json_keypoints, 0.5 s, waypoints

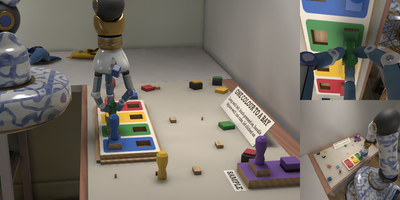R 338 -120 105, 0 1 -100, -91 42 0, 19, tips 0 -17 146, 15 8 146, -16 9 145. Base. Camera 296 -1231 507, 12 94 -33, 99 -12 0
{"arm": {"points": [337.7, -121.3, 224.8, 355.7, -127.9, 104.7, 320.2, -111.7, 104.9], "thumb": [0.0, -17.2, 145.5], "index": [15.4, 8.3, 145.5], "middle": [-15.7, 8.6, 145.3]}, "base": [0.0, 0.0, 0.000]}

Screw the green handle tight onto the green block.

{"arm": {"points": [338.1, -120.8, 227.0, 355.1, -132.6, 106.9, 321.5, -106.4, 107.2], "thumb": [0.0, -19.5, 145.7], "index": [17.3, 9.5, 145.9], "middle": [-17.7, 9.9, 145.7]}}
